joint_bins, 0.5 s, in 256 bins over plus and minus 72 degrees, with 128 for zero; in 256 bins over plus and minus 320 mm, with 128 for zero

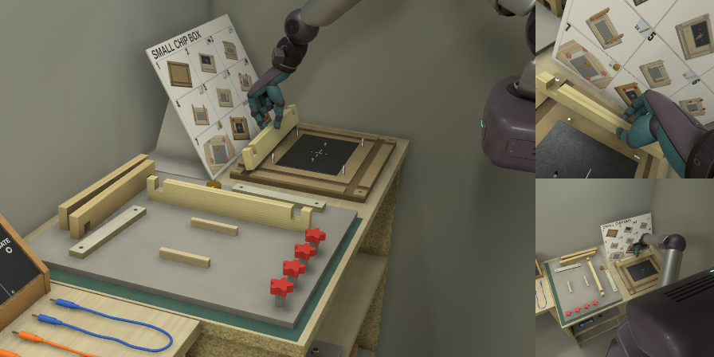R joints 39 68 22 68 -19 27 -18, 627 -243 70, -26 0 -97, 97 -1 -26, 5, tips 15 33 124, 16 61 125, 7 45 63, -10 43 56, -22 41 51. Torso joints 844. Base. Camera 134 1230 630, 29 -87 -41, -94 -34 4

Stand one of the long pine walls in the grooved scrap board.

130 130 130 128 128 125 126 0 128 128 128 128 128 128 128 128 128 128 128 128 128 128 128 128 128 128 128
